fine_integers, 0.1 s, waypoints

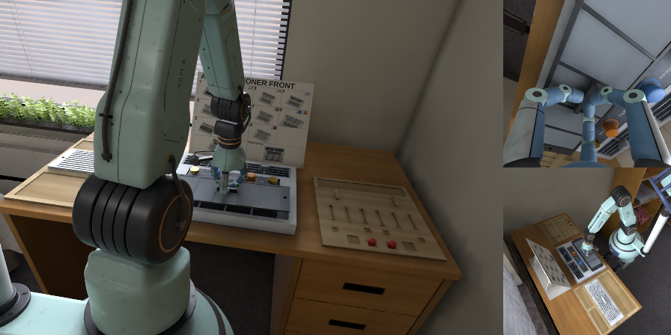R 317 -60 61, 1 1 -100, 100 1 1, 5, tips 0 -14 132, 8 6 131, -4 6 132. Base. Camera -325 -175 562, 84 7 -54, 13 -99 7
31725,-6027,6070,22107,22256,254,458,0,-1387,13209,769,600,13097,-439,576,13204,0,0,0

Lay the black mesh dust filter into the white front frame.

31480,-6140,5483,22068,22025,650,0,0,-427,12580,-153,-121,12291,647,-337,12117,14,5,0
